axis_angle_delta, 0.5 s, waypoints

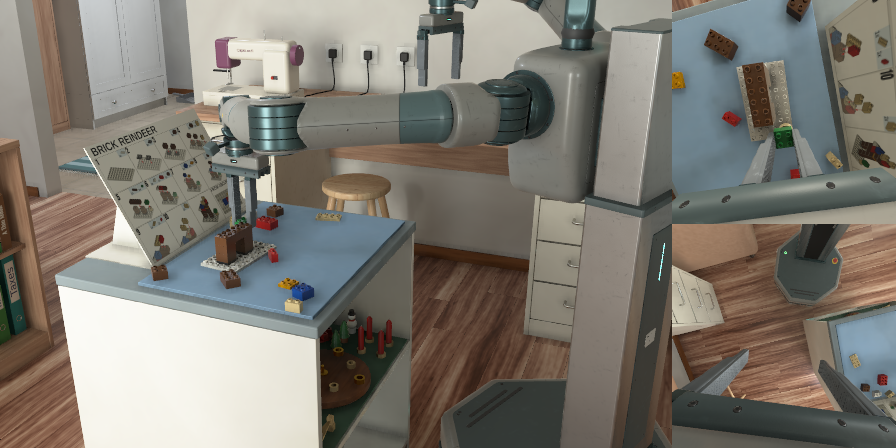R 507 -127 330, 0 0 -100, 0 100 0, 128. L 593 476 69, 0 0 -100, 96 28 0, 30. Camera -719 1439 685, 67 -65 -36, -70 -72 -2

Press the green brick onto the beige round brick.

right position: 0.0 0.0 0.0; rotation: -0.23 0.84 -0.50 0.1
left position: 0.3 -0.1 -0.8; rotation: 0.45 -0.84 0.31 0.1; gripper: 0.1
